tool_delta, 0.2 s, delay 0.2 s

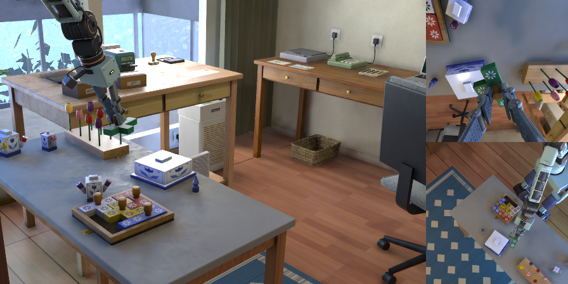R -257 418 1320, 21 91 35, -86 0 51, 19. Camera 602, 1 35 94, 100 -2 0

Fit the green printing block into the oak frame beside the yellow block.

R562447460483500463481
